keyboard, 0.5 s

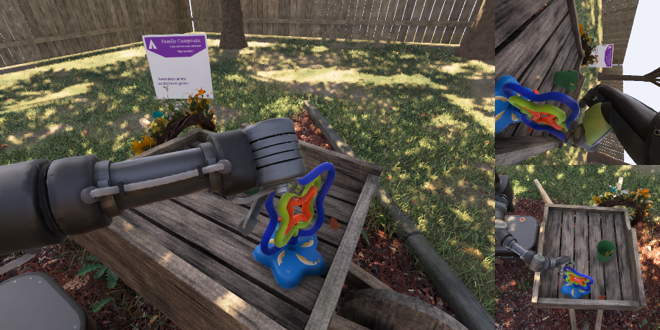R 66 300 389, 59 75 31, -49 1 87, 20, tips 18 26 98, 20 75 98, 6 50 71, -12 46 64, -26 44 58. Camera 939, -2 56 83, 100 3 0

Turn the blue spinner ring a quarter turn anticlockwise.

> a32 r39 s9 z37 thumb -2 -22 15 index -2 20 12
